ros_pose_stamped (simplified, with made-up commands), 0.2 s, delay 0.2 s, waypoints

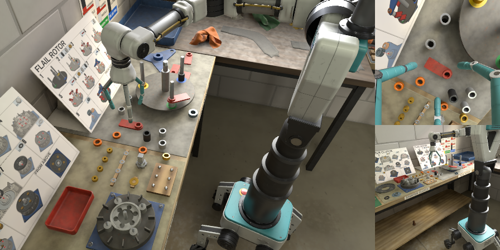R 587 119 887, 0 0 -100, -98 -20 0, 100, tips 0 -57 200, 49 28 200, -49 28 200. Base. Camera 112 736 1624, 24 -64 -73, -91 -41 5
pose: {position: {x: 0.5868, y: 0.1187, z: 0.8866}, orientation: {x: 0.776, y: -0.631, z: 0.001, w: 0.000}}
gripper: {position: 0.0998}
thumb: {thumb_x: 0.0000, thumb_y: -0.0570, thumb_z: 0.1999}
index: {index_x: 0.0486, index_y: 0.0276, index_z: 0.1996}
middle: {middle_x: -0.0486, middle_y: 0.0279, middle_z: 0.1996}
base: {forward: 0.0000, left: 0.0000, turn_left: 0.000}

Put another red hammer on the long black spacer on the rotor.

pose: {position: {x: 0.6078, y: 0.1235, z: 0.8573}, orientation: {x: 0.770, y: -0.635, z: 0.046, w: -0.055}}
gripper: {position: 0.0623}
thumb: {thumb_x: 0.0000, thumb_y: -0.0374, thumb_z: 0.1864}
index: {index_x: 0.0309, index_y: 0.0177, index_z: 0.1830}
middle: {middle_x: -0.0316, middle_y: 0.0180, middle_z: 0.1836}
base: {forward: 0.0008, left: 0.0001, turn_left: 0.000}
